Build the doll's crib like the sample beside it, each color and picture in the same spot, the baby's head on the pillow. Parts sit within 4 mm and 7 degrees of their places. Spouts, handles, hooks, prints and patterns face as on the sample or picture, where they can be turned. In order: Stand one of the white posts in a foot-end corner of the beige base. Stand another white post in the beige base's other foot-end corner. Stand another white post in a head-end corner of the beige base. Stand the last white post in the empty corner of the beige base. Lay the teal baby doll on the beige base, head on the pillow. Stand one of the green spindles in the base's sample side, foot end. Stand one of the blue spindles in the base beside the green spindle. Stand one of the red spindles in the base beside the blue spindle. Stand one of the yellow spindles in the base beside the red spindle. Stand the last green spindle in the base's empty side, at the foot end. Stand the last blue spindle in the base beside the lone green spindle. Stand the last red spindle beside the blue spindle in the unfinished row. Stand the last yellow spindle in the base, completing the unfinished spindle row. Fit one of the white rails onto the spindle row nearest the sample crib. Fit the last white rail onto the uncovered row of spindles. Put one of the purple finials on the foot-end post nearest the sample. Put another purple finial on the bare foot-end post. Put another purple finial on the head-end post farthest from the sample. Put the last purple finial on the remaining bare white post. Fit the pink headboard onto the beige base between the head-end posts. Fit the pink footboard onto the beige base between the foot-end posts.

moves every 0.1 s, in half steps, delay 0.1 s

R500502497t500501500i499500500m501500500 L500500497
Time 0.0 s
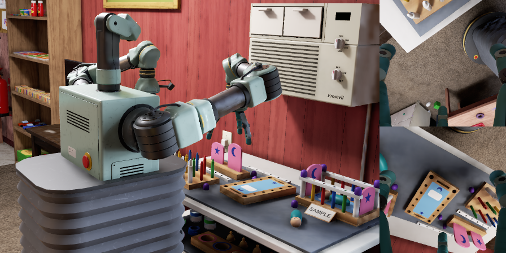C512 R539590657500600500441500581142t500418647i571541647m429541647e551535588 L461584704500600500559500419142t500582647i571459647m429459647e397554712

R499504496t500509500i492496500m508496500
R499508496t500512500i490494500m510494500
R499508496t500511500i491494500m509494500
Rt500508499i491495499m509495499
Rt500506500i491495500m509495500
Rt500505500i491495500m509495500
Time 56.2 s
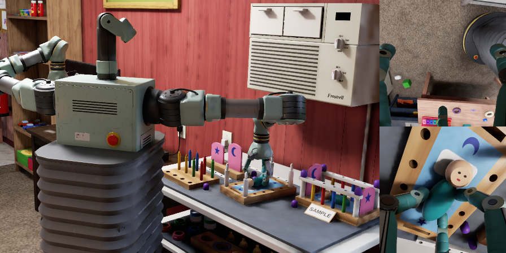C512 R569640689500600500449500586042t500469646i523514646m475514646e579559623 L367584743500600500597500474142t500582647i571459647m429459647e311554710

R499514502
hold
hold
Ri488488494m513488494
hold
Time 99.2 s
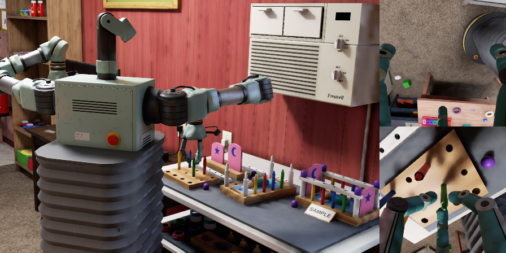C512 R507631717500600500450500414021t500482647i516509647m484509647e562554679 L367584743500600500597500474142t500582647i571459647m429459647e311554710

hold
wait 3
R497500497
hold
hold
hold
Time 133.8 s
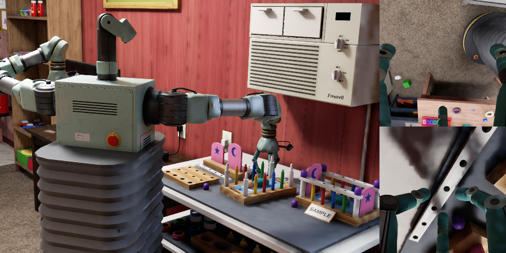C512 R584647737500600500419500441043t500470646i526515646m475515647e566568673 L367584744500600500597500474142t500582647i571459647m429459647e311554710

hold
hold
R498502499t500504500i497498500m503498500
R498504499t500505500i491495500m504497500
Ri492495500m504497500
Rt500505500i496498500m504497500
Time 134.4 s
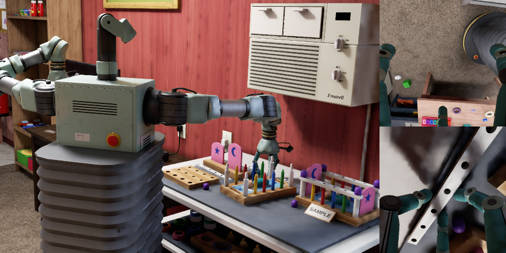C512 R584649737500600500420500440035t500474646i522513647m477513647e565569673 L367584744500600500597500474142t500582647i571459647m429459647e311554710

Rt500505500i497498500m504498500
Rt500501500m501500500
Rt500503499i494496498m505498498
Rt500505497i491495496m508495496
Rt500506497i492495496
Rt500507497i493495497m505496498
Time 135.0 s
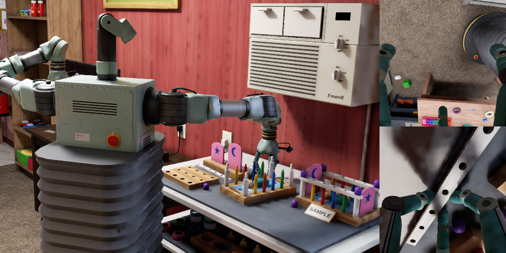C512 R584649737500600500420500440025t500477646i516510646m483510645e565569673 L367584744500600500597500474142t500582647i571459647m429459647e311554710

Ri495494497m503497499
R499496497
R500480494506494496500t500507498
R505458489510484491500
R509432473514466486500
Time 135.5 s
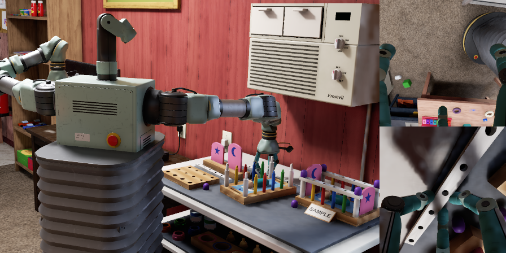C512 R584649737500600500420500439023t500478646i515510646m484510645e566569673 L367584744500600500597500474142t500582647i571459647m429459647e311554710

R511412457518450483500i496493498
R512398440515446489500
R511390427512448498500
R507390419505454509500i495493497m502496499
R503396413501456513500
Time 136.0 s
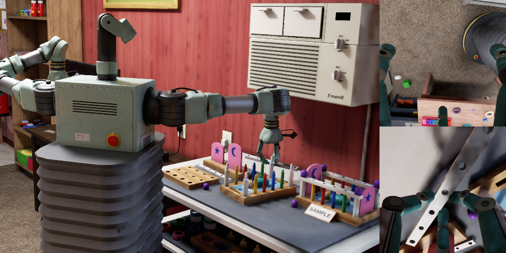C512 R587632729506599511441512420023t500478646i516509646m485510645e574559655 L367584743500600500597500474142t500582647i571459647m429459647e311554710

R494418404497450512500
R482442395495444507500
R473466383494432500500
R467482374492422494500i496493497m501496499
R463492368490416492500
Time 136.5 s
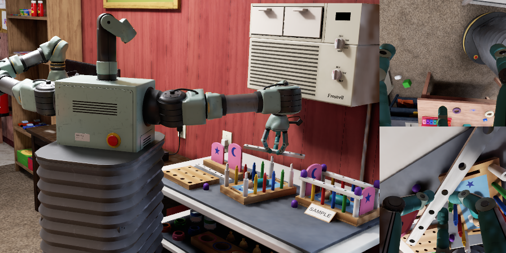C512 R586617710497599510472509405023t500477647i516509646m484509645e578554635 L367584743500600500597500474142t500582647i571459647m429459647e311554710

R464496366491412490500
R464500366490412492500
R466504373490416492500
R471514393492430494500
R475520418493446497500m500496499
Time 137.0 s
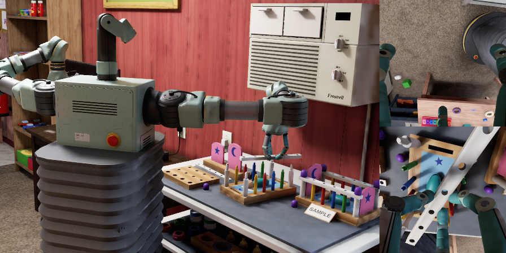C512 R579616684499600504529504404023t500477647i516509646m484509645e578560612 L367584743500600500597500474142t500582647i571459647m429459647e311554710

R484520450494466498500
hold
hold
hold
hold
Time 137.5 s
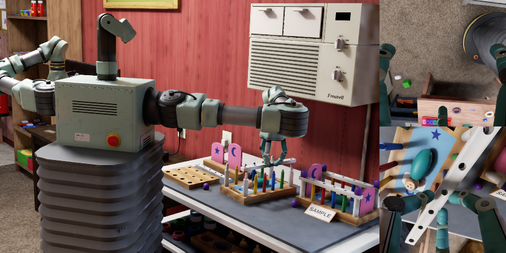C512 R576618673500600500551500414024t500477647i516509646m484509645e576564604 L367584743500600500597500474142t500582647i571459647m429459647e311554710

hold
R503504499500498500500
R504506500
R504512500
R503518499500498500500
R500524500
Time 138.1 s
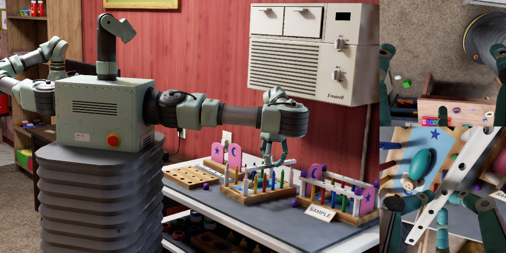C512 R577619673500600500552500415024t500477647i516509646m484509645e576564603 L367584743500600500597500474142t500582647i571459647m429459647e311554710

R498528499
R498532499
R497530501
R497526501
R497520501
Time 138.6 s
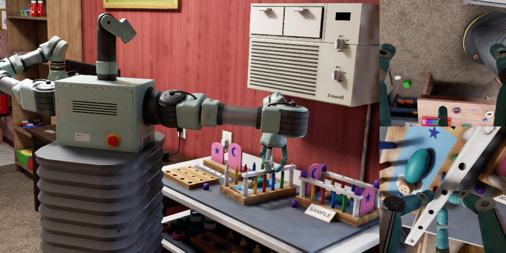C512 R577625673500600500553500415023t500477647i516509646m484509645e576565603 L367584743500600500597500474142t500582647i571459647m429459647e311554710

hold
hold
hold
hold
Rt500504499i498497499m500498500
R498498499t500501500i499500500m501500500
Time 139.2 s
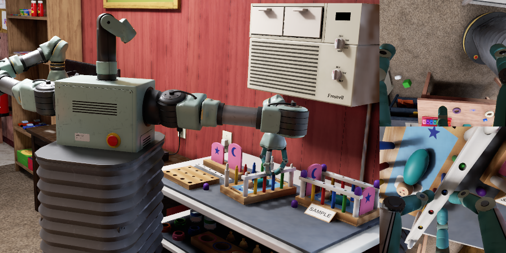C512 R577626673500600500553500415023t500477647i516509646m484509645e576565603 L367584743500600500597500474142t500582647i571459647m429459647e311554710

Rt500498500i501501500m499501500
R498494499t500497500i503501500m497501500
R497478501t500496500i504501500m496502500
R499458502t500494500i508504500m493504501
R497442501t500496500i508504500m493504501
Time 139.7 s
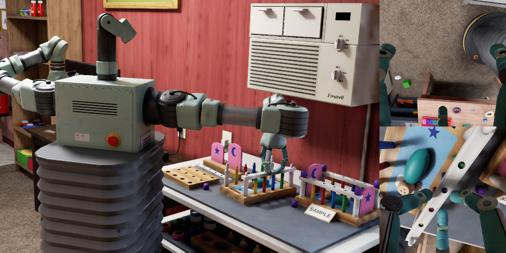C512 R577624673500600500553500415031t500473647i519511646m481511646e576565603 L367584743500600500597500474142t500582647i571459647m429459647e311554710

R497436501i506504500
R497450501
Rm498501500
hold
hold
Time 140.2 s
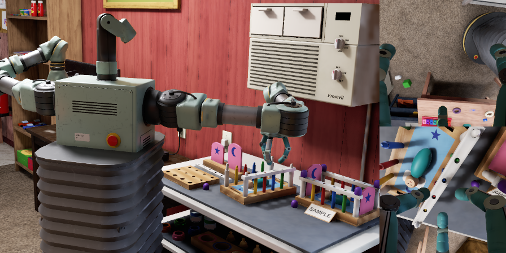C512 R577615673500600500553500415043t500470647i526515646m475514646e576564604 L367584743500600500597500474142t500582647i571459647m429459647e311554710

hold
hold
R488498513500492500500t500510499i493496500m507496500
R478494528500482500500t500513499i490494500m510494500
R463496548500470500500t500512500i490494500m510494500
R453502561500460500500t500502499i497498499m503498499
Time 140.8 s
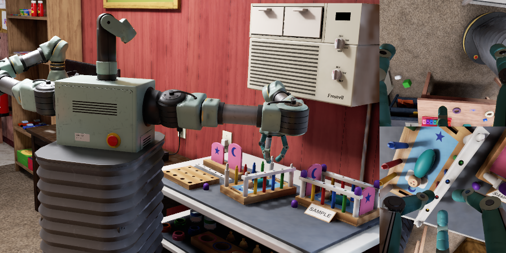C512 R576614675500600500557500418027t500480646i519511647m481511647e577563605 L367584743500600500597500474142t500582647i571459647m429459647e311554710

R445510570500454500500t500505498i493496497m507496497
R442514573500450500500t500501500i499499500m501500500
R439516574500448500500t500505499i495497498m505497498
R438518576500448500500t500505498i494497497m506497497
R438520576500448500500t500500501i500500501m500500501
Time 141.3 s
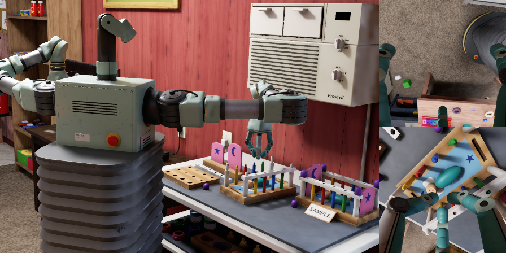C512 R565616689500600500580500440014t500485645i513507645m487508645e579558619 L367584743500600500597500474142t500582647i571459647m429459647e311554710

R438520576500448500500t500499501i500500501m499500501
R438520576500448500500t500502499i497498499m502499499
R441520575500448500500t500499501i502501502m498501502
R441522575502450501500t500498501i502501502m498501502e486484587
R441522575502450501500
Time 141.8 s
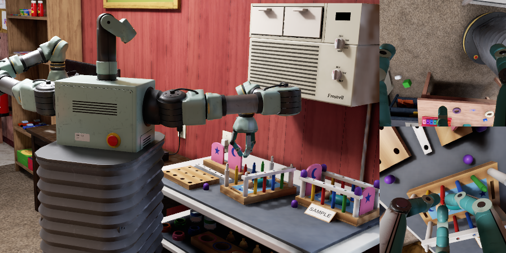C512 R554619704500600500596499471011t500486646i511507645m488507645e578555637 L367584743500600500597500474142t500582647i571459647m429459647e311554710

R438524576502448501500
R438524576500448500500
R439528574500448500500
R441530575500448500500
R441534575500450500500
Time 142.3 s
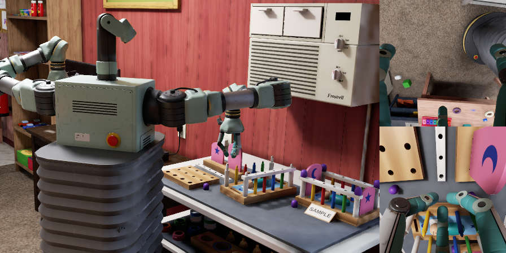C512 R543624718500600500600500505015t500484646i513508647m486508647e574553656 L367584743500600500597500474142t500582647i571459647m429459647e311554710

R439538574500450500500
R439544574502450501500
R440550573502450501500
R446560569502454501500
R452568558500460500500
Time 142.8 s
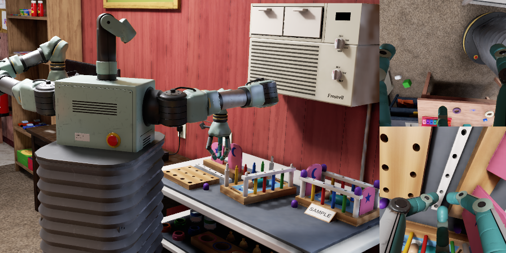C512 R532632733500600500592500538015t500484646i513508647m486508647e566556673 L367584744500600500597500474142t500582647i571459647m429459647e311554710

R465574542500470500500
R477570525
R489552511502490501500
hold
hold
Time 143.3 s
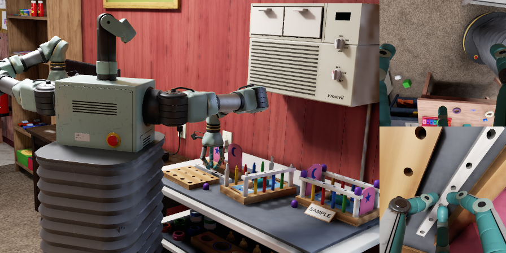C512 R526645740500600500585501553015t500484646i513508647m486508647e559563683 L367584744500600500597500474142t500582647i571459647m429459647e311554710

hold
hold
R497506501
R497510501
R497514501
R496514500
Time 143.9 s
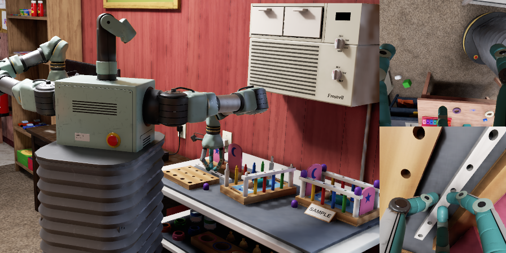C512 R526646740499600500584500554015t500484646i513508647m486508647e559564683 L367584744500600500597500474142t500582647i571459647m429459647e311554710

R487510495501502498500
R481506488
R479500487i501501500
R485492489i502500500
R492490494
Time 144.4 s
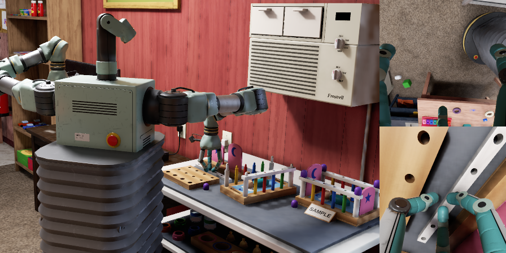C512 R524647739500600500585500553015t500484646i513508646m487508646e558565683 L367584744500600500597500474142t500582647i571459647m429459647e311554710

hold
hold
hold
hold
R503500503t500496500i503502500m496502500
R508500506t500488500i510506500m490506500
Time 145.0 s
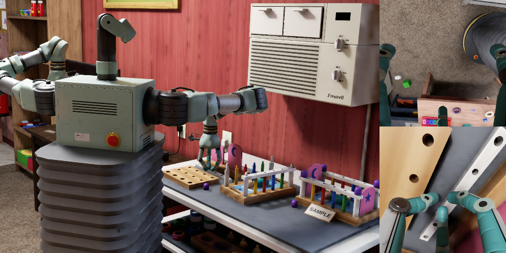C512 R524645739500600500585500553016t500484646i514508647m486508647e559564683 L367584744500600500597500474142t500582647i571459647m429459647e311554710

R515500511t500489500
R519502512i507504500
R521502513
R519502512
R514504508
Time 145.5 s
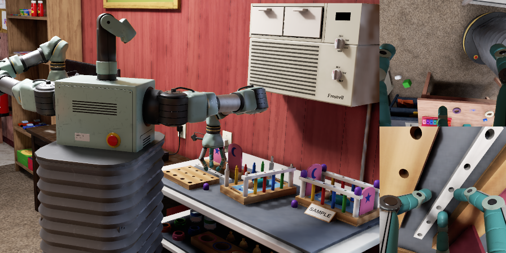C512 R527645741500600500585500553039t500473647i524514647m476513647e559564683 L367584744500600500597500474142t500582647i571459647m429459647e311554710

R508506506
R504510502
R500512500
R498512499
R496510498
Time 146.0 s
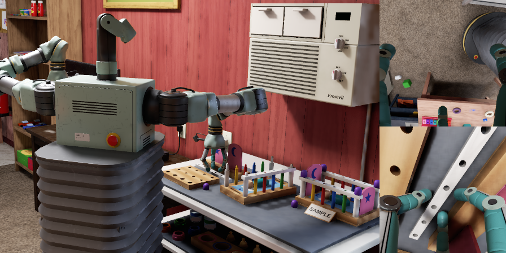C512 R529647742500600500585500553039t500472647i524514647m476514647e558564684 L367584744500600500597500474142t500582647i571459647m429459647e311554710

R494506498
R493504497
R490504494
R488502493
R486502492
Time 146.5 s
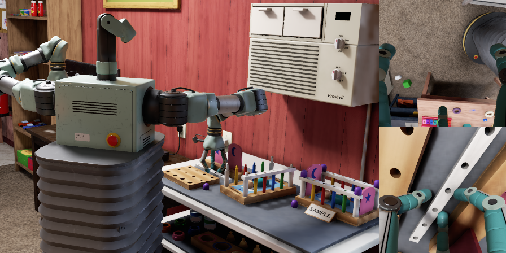C512 R528648742500600500585500553039t500472647i524514647m476514647e558565684 L367584744500600500597500474142t500582647i571459647m429459647e311554710

R488502493
hold
R493502495
hold
hold
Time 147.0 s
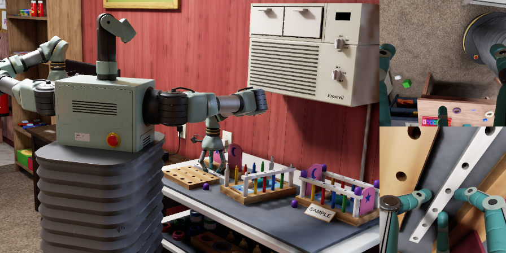C512 R526648741500600500585500553039t500472647i524514647m476514647e558565684 L367584744500600500597500474142t500582647i571459647m429459647e311554710

hold
R502502501
R506506502i499499500
R505508504m500499499
R501510503m500499500
hold
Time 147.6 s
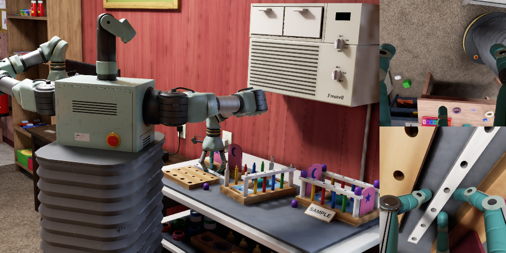C512 R527649741500600500585500553039t500472647i523513646m476514646e558566684 L367584744500600500597500474142t500582647i571459647m429459647e311554710

R498504499
Ri501501500
hold
Rm500501500
hold
Rt500504500i496498500m504498500
R498502499t500505500
Rt500505500i496497500m504497500
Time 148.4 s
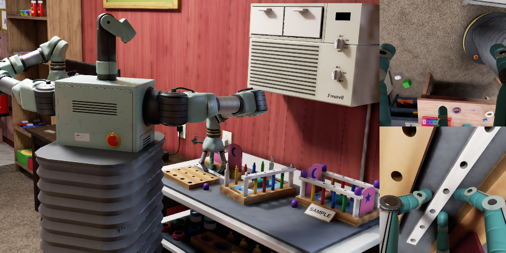C512 R527649741500600500585500553036t500474647i523513647m478513647e558566684 L367584744500600500597500474142t500582647i571459647m429459647e311554710

Rt500505500i496497500m504498500
Rt500502499i497498499m504498499
Rt500505498i493496497m507496497
Rt500506497i493496496m507495496
Rt500507498i493495497m507495497
Ri495496498
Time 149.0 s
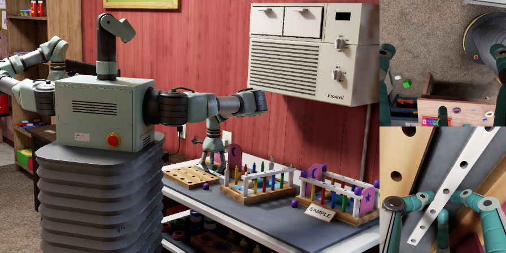C512 R527649741500600500585500553025t500478646i517510645m483511646e558566684 L367584744500600500597500474142t500582647i571459647m429459647e311554710

Rt500507498m505495498
Rt500507497i496496498
hold
R498498499
R498478499
R498454499i497495498m504494497
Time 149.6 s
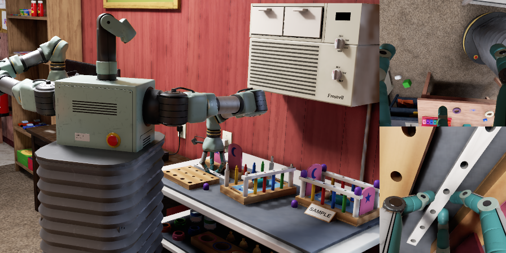C512 R527649741500600500585500553024t500479646i516510645m484511646e558566684 L367584744500600500597500474142t500582647i571459647m429459647e311554710

R500422496500502500500
R503398493500506500500
R511386485498514499500
R515384478498524499500
R524392467500536500500
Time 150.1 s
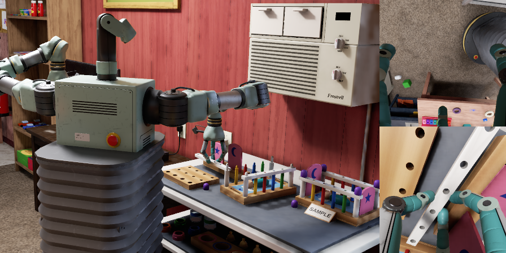C512 R528637741500600500586500552024t500478646i517510645m484510646e560558682 L367584744500600500597500474142t500582647i571459647m429459647e311554710

R532402455500546500500
R540418445500556500500
R545432438500562500500i498495498m503494498
R552448433500570500500
R556460428498574499500
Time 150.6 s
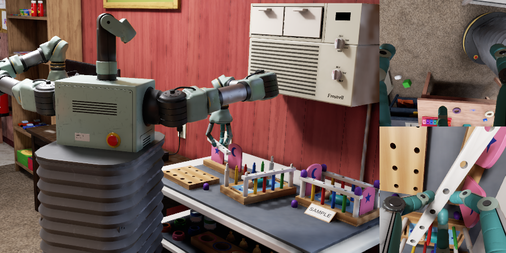C512 R534616732500600500598500522024t500478646i517510645m483510646e566548671 L367584744500600500597500474142t500582647i571459647m429459647e311554710

R560472423498580499500
R561480419500584500500
R562488417500586500500
R563494416500588500500
R565500416500588500500
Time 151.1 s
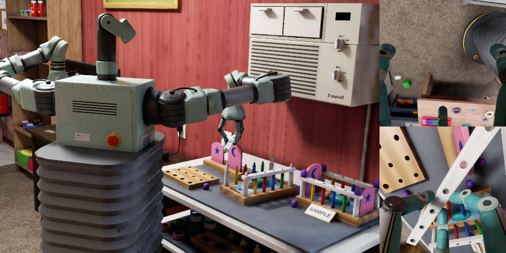C512 R546610717500600500595500469025t500478646i517510645m483510646e574548653 L367584743500600500597500474142t500582647i571459647m429459647e311554710

R564508418500586500500
R559518425498580499500
R549530434498570499500
R535542452498552499500
R522550468500534500500
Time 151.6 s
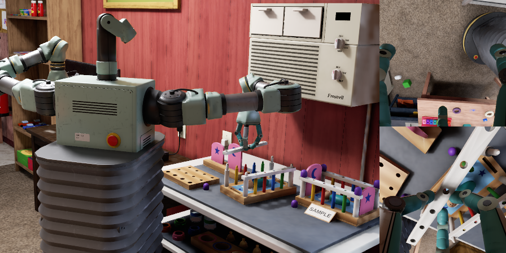C512 R558611703500600500567500426024t500478646i517510645m483510646e578553635 L367584743500600500597500474142t500582647i571459647m429459647e311554710

R511540483
Rt500508497i499495499m502494498
hold
hold
hold
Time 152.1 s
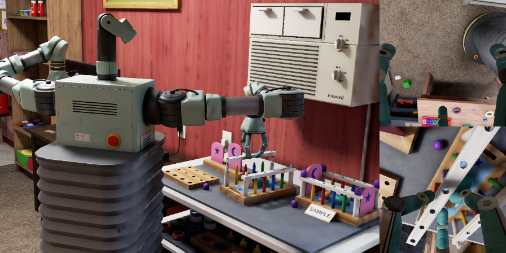C512 R562618698500600500552500414025t500478646i517510645m483510646e579556631 L367584743500600500597500474142t500582647i571459647m429459647e311554710

R498504499
R498508499
R498512499
R498518499
R498524499
R498528499
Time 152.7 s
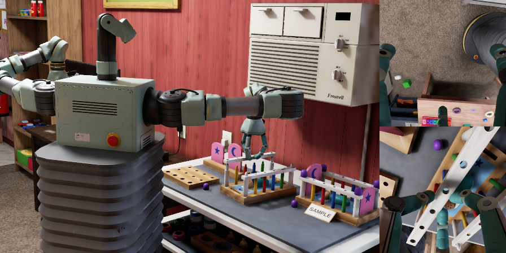C512 R562620698500600500552500415025t500478646i517510645m483510646e579557630 L367584743500600500597500474142t500582647i571459647m429459647e311554710

R498530499t500507497i494497497m507496497
R498532499
R497528501
R497520501
hold
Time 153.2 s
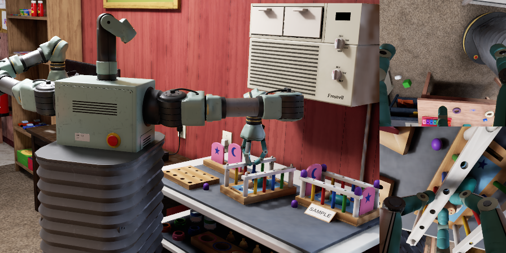C512 R562625698500600500552500414024t500478646i516510645m484510645e579559631 L367584743500600500597500474142t500582647i571459647m429459647e311554710

R498506499i496495499m505495498
hold
hold
R497502501t500503499i498497499m502497499
R497500501t500501500i500500499m500500499
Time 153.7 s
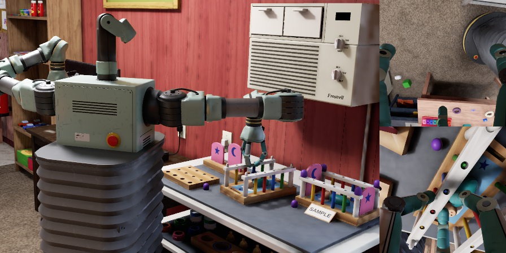C512 R562627698500600500552500415023t500479646i516510646m484510646e579559631 L366584743500600500597500474142t500582647i571459647m429459647e311554710

Rt500499500i501501500m499501500
R497496501t500497500i503501500m498501500
R497480501t500496500i504502500m497502500
R497464501t500495500i505502500m494502500
R498464499i505502500m494502500
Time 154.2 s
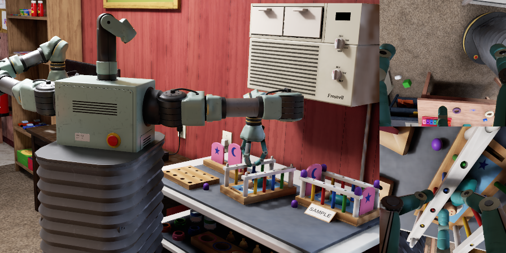C512 R562625698500600500552500415031t500475646i519512646m482512646e579559631 L367584743500600500597500474142t500582647i571459647m429459647e311554710

Ri504501501m495501501
Ri503501501m497501501
hold
hold
R505494524496500500500t500503500i497498500m503498500
